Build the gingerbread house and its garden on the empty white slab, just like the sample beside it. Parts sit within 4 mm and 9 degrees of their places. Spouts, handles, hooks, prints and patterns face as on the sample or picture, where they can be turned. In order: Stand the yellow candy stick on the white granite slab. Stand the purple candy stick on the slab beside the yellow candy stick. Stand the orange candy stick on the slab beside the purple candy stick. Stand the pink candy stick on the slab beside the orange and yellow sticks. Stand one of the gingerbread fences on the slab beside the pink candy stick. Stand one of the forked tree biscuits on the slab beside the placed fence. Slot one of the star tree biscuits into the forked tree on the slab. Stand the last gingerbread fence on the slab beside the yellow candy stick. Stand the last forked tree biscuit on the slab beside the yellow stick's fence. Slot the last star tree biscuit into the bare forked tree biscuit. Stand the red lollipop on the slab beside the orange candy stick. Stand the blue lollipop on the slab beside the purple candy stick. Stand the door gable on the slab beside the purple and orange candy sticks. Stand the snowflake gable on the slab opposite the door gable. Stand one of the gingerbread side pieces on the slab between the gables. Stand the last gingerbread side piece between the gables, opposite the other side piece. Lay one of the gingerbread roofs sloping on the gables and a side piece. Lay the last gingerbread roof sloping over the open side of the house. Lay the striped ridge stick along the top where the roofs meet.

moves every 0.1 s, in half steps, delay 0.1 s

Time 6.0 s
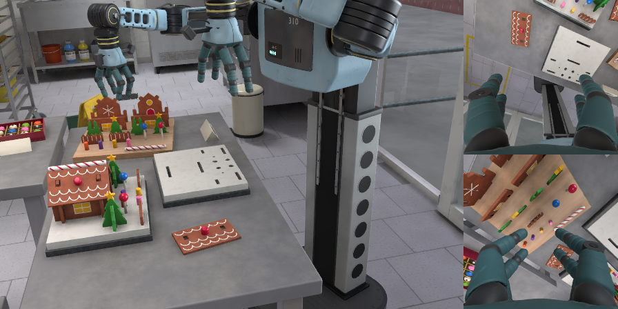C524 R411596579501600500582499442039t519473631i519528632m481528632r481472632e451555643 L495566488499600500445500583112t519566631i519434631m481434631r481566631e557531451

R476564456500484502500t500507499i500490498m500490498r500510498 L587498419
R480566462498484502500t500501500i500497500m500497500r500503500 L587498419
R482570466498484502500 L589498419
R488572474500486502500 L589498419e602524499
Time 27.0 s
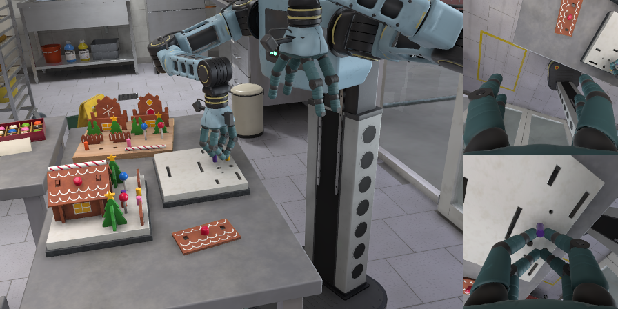C524 R487625529500600501572499569006t519488631i519511631m481505630r481493630e449571595 L530566455500600500445500583112t519566631i519434631m481434631r481566631e600542449

R500510502
R500510502
R500510502
R500512502
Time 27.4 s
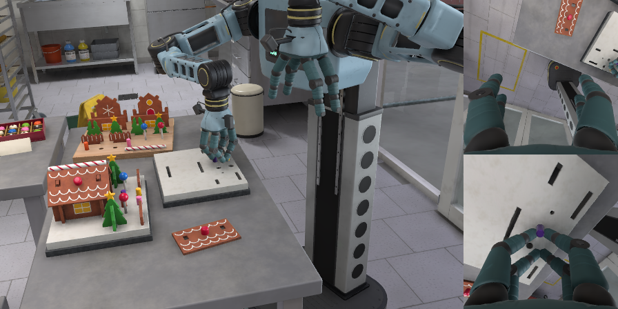C524 R487627529500600501572499569006t519488631i519511631m481505630r481493630e450572595 L530566455500600500445500583112t519566631i519434631m481434631r481566631e600542449

hold
hold
hold
hold
Rt500504498i500493497m500494497r500506497
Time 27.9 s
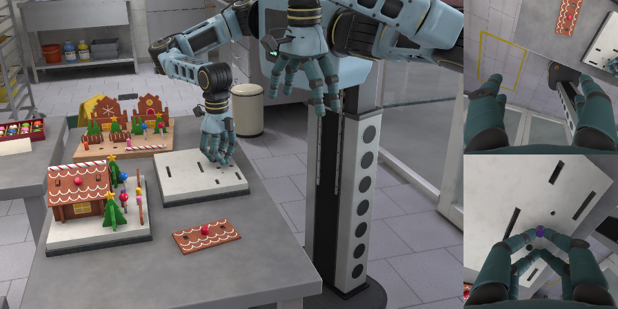C524 R487628529500600501572499569006t519488631i519511631m481505630r481493630e450573595 L530566455500600500445500583112t519566631i519434631m481434631r481566631e600542449

Rt500501500i500501500m500499500r500499500
Rt500498500i500502500m500502500r500498500
Rt500496500i500504500m500504500r500496500
Rt500491500i500508499m500512500r500491500
Rt500493500i500507499m500512500r500491500
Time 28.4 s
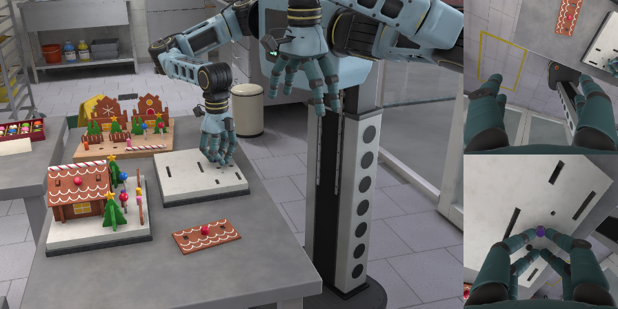C524 R487628529500600501572499569012t519486631i519514632m481507630r481491630e450573595 L530566455500600500445500583112t519566631i519434631m481434631r481566631e600542449

Rt500497500i500504500
Ri500501500r500496500
hold
hold
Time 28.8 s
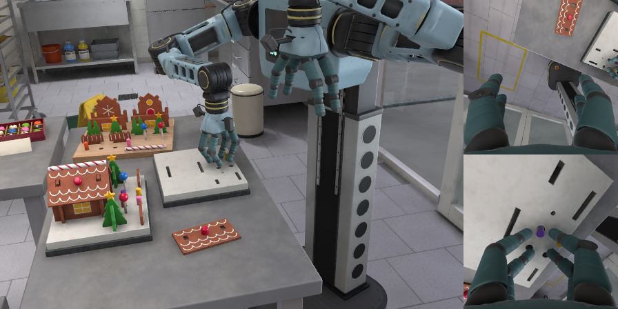C524 R487628529500600501572499569024t519480631i519520631m481518631r481482631e450573595 L530566455500600500445500583112t519566631i519434631m481434631r481566631e600542449

R502496504m500501501
R502492504
R500482502
R500472502
R500466502
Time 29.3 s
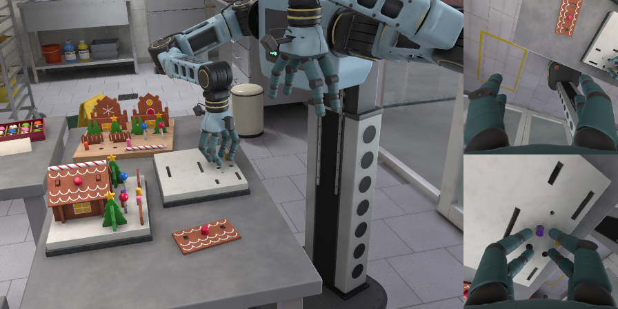C524 R487627529500600501572499569023t519480631i519520631m481519631r481481631e450572595 L530566455500600500445500583112t519566631i519434631m481434631r481566631e600542449

R500466502
R500474502
hold
hold
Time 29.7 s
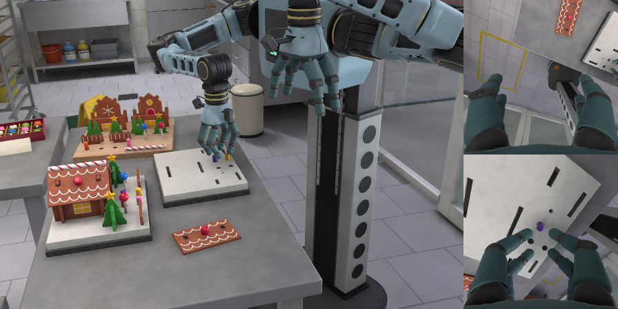C524 R487622529500600501572499569023t519480631i519520631m481519631r481481631e449570595 L530566455500600500445500583112t519566631i519434631m481434631r481566631e600542449

hold
hold
R490488506500498500500t500496500i500504500m500504500r500495501
R476476512
R446466523
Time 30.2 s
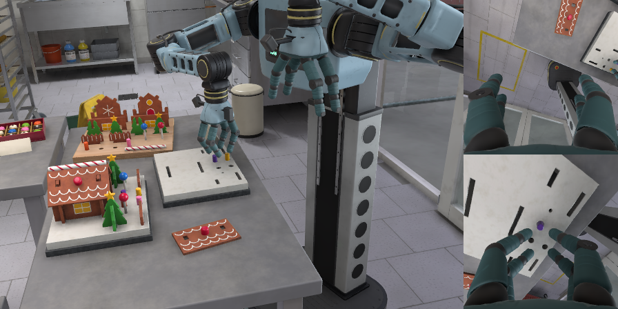C524 R487621529500600501572499569025t519479631i519520631m481520632r481480631e449570595 L530566455500600500445500583112t519566631i519434631m481434631r481566631e600542449

R416466535498498500500r500498500
R390470545498496500500
R374476551
R367480555500494500500
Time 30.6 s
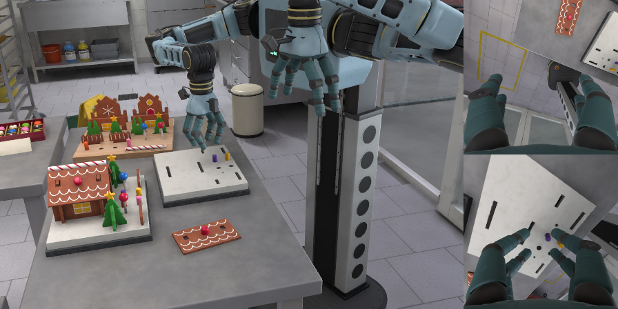C524 R476616533500600501571499570031t519476631i519524631m481523632r481476631e446566604 L530566455500600500445500583112t519566631i519434631m481434631r481566631e600542449

R365486555
R365490555500494502500
R365492555
R365496555500496502500
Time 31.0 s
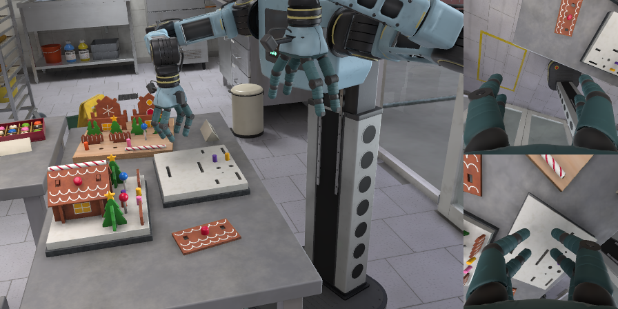C524 R454614542501600500569499572031t519476631i519524631m481523632r481476631e445563617 L530566455500600500445500583112t519566631i519434631m481434631r481566631e600542449

R365498555500496502500
R365502555500496502500
R365504555500496502500
R365506555500496502500
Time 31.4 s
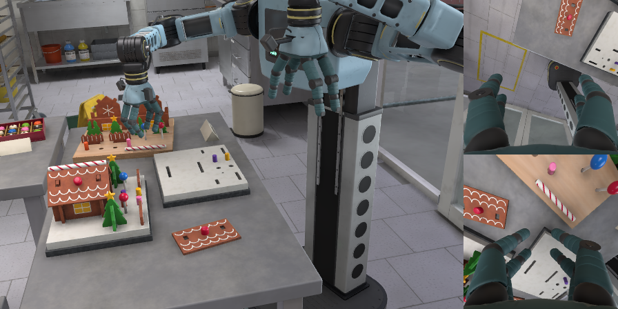C524 R432613550501600500567499574031t519476631i519524631m481523632r481476631e446561625 L530566455500600500445500583112t519566631i519434631m481434631r481566631e600542449

R364508553500494502500
R364514553
R366520553500496502500
R378528549500496502500
